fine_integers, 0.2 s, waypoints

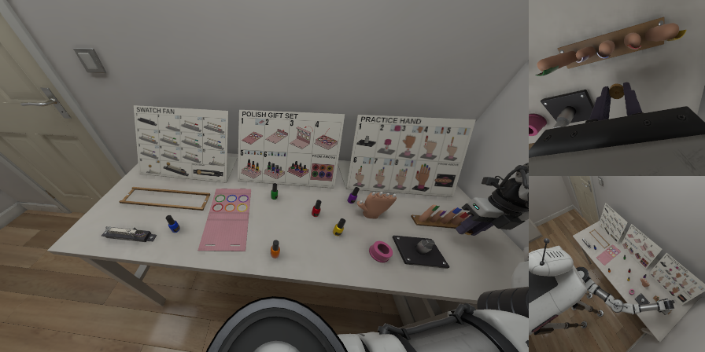R 635 -557 62, 0 1 -100, 4 -100 -1, 24. Base. Camera 253 13 546, 73 11 -67, 15 -99 0
63491,-55732,6249,-31321,-557,-20,2378,0,0,0

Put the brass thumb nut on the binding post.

63399,-55210,8247,-31566,-631,-213,0,-2,-6,-1
